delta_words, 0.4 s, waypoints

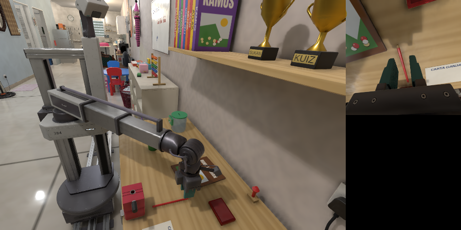R 75 511 412, 0 100 0, 25 0 -97, 26. Base. Camera 576, 2 43 90, 100 -4 0

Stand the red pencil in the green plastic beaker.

R down 11 tipaway 0 B499500500
